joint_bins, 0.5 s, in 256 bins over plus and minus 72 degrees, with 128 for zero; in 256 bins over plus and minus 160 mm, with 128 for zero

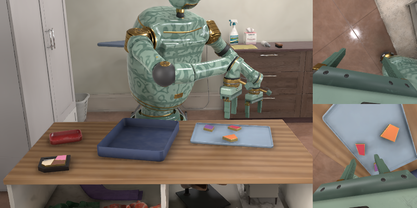R joints 93 24 -80 99 113 -115 98, 534 -60 711, -1 0 -100, 23 -97 0, 55. L joints -30 55 17 113 72 -77 33, 286 491 512, 1 0 -100, 0 -100 0, 110. Torso joints 114. Camera 1398 -1224 1216, -72 63 -30, 67 75 -3

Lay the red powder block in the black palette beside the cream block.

123 124 126 121 120 134 130 127 128 128 128 128 128 128 128 255 128
